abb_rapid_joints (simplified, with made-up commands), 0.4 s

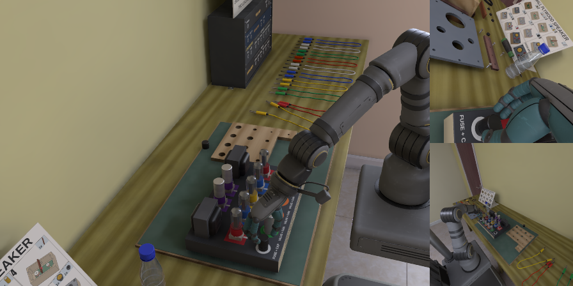R joints -53 9 -3 113 -11 23 17, 355 351 97, -1 -2 -100, 74 67 -2, 28, tips 13 19 104, 18 59 105, 3 59 105. Torso joints 460. Base. Camera 194 988 781, 32 -77 -55, -94 -35 -5
MoveAbsJ [-53.3,8.9,-3.4,113.4,-11.0,22.5,16.7], v10, fine, tool0;
g_MoveTo 27.8;
Set_thumb [13.1,18.8,104.5];
Set_index [17.9,59.1,105.2];
Set_middle [3.4,59.3,105.3];
Set_torso [459.9];
Set_base [0.0,0.0,0.0];

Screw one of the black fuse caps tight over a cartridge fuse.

MoveAbsJ [-14.0,17.6,28.4,104.3,30.2,38.2,-67.9], v400, fine, tool0;
g_MoveTo 27.6;
Set_thumb [13.1,18.9,104.5];
Set_index [17.9,58.3,105.2];
Set_middle [3.4,59.4,105.2];
Set_base [-0.1,-0.1,0.0];
